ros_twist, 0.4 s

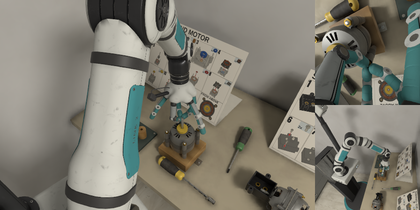R 462 263 122, -13 -19 -97, 91 37 -19, 4, tips 0 -9 134, 95 -31 143, 6 9 132, -6 7 134, -93 -30 143. Base. Camera 70 -178 817, 39 57 -73, 79 -61 -6

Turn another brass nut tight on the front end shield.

twist: {linear: {x: 0.001, y: 0.001, z: -0.002}, angular: {x: -0.12, y: -0.18, z: -0.95}}
gripper: {position: 0.003}
thumb: {thumb_x: 0.000, thumb_y: 0.000, thumb_z: 0.000}
index: {index_x: 0.000, index_y: 0.000, index_z: 0.000}
middle: {middle_x: 0.000, middle_y: 0.000, middle_z: 0.000}
ring: {ring_x: 0.000, ring_y: 0.000, ring_z: 0.000}
little: {little_x: 0.007, little_y: 0.001, little_z: 0.003}
cmd_vel: {linear: {x: 0.000, y: 0.000}, angular: {z: 0.000}}
